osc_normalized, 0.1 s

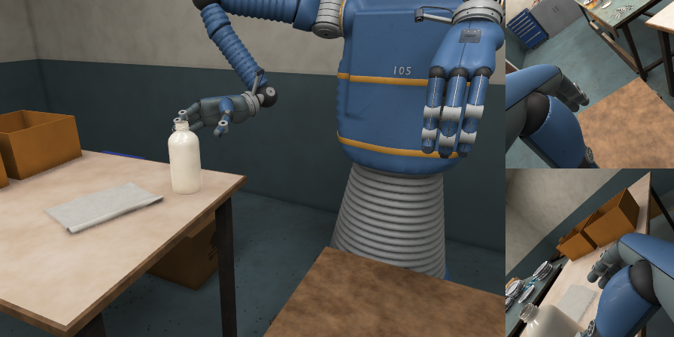R 548 -512 897, 93 21 -30, 22 -98 -1, 110, tips 26 7 198, 37 143 200, 7 143 200, -22 144 194. L 585 155 988, 0 0 -100, -100 0 0, 154, tips 26 17 196, 37 -167 198, 7 -168 200, -22 -169 194. Camera 1422 198 1209, -80 -47 -37, -50 86 -2

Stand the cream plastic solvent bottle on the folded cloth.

[-0.003, 0.007, 0.001, 0.001, -0.006, 0.001, -0.43, 0.000, 0.000, 0.000, 0.000, 0.000, 0.000, 0.000, 0.000, 0.000, 0.000, 0.000, 0.000, 0.000, 0.000, 0.000, 0.000, 0.000, 0.000, -1.00, 0.000, 0.000, 0.000, 0.000, 0.000, 0.000, 0.000, 0.000, 0.000, 0.000, 0.000, 0.000]
